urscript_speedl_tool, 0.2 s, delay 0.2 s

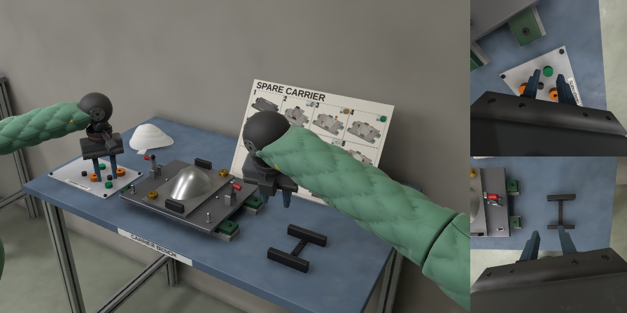R 83 551 822, 14 92 37, 94 0 -35, 37. L -377 682 1143, 0 100 0, -93 0 -37, 33. Base. Camera 726, 0 48 88, 100 1 0

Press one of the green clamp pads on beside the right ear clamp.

speedl(in_tool([-0.001, 0.001, -0.002, 0.00, 0.00, 0.00]), a=5) # right
rq_move(170) # right
speedl(in_tool([-0.001, -0.005, 0.040, 0.00, 0.00, 0.00]), a=5) # left
rq_move(179) # left
set_base([0.000, 0.000, 0.00])
